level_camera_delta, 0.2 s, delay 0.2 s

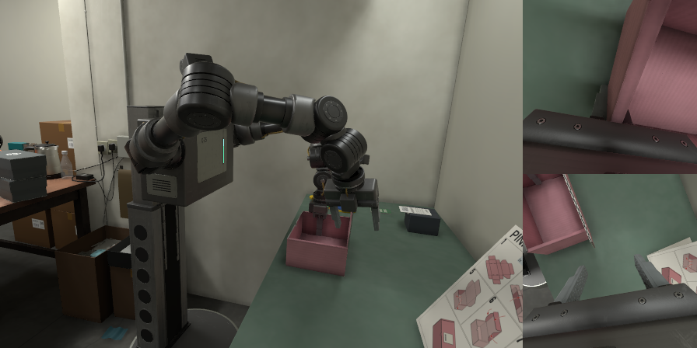R 239 280 700, 32 89 32, 88 -15 -45, 79. L 236 474 1091, 0 100 1, -30 1 -95, 9. Base. Camera 493, 1 23 97, 100 -3 0

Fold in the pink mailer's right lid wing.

R558499510505492495500 L499505499500500500499 B500500500
